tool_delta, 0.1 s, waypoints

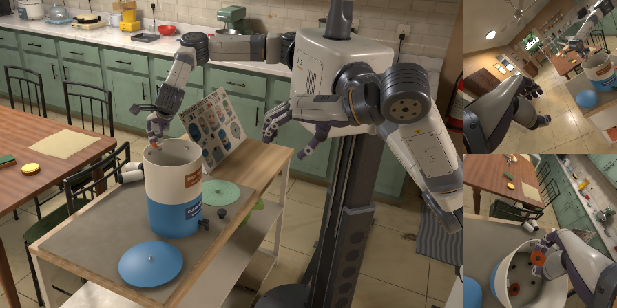R -229 627 1180, 0 100 0, -48 0 88, 31, tips 15 24 125, 24 70 126, 6 70 125, -10 41 61, -21 40 56. L 114 343 660, -37 91 18, 82 41 -40, 50, tips 15 -14 125, 21 -79 125, 4 -79 125, -13 -80 121, -27 -82 110. Base. Camera 1776, 1 49 87, 100 -3 0

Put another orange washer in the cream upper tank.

R503496507500500499486t500503499i500498499m500498499r500500500l500500500 L500500500500500500499t500500500i500500500m500500500r500500500l500500500 B500500500
